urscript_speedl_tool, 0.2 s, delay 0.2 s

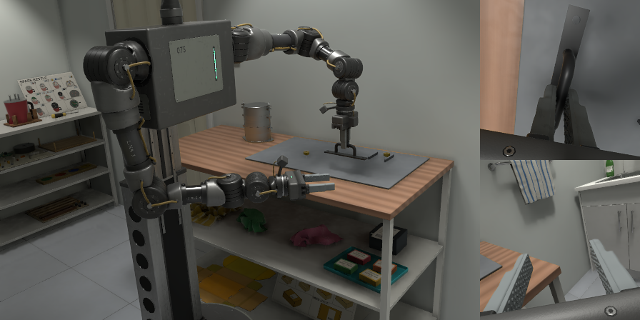R 224 506 1265, 100 0 2, 2 0 -100, 64. L 362 523 1671, 0 100 0, 69 0 72, 10. Base. Camera 1438, -2 32 95, 100 7 0

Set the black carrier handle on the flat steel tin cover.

speedl(in_tool([0.000, 0.000, 0.000, 0.00, 0.00, 0.00]), a=5) # right
rq_move(107) # right
speedl(in_tool([0.254, 0.081, -0.065, 0.00, -0.04, -0.06]), a=5) # left
rq_move(255) # left
set_base([0.000, 0.000, 0.00])
